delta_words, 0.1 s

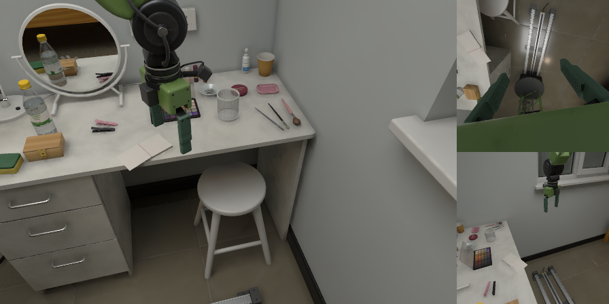R -120 457 545, -1 100 -1, 62 0 -79, 102. Base. Camera 772, 0 68 73, 100 0 0

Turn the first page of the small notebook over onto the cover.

R left 10 down 22 away 31 tipnear 2 tipleft 3 close 7
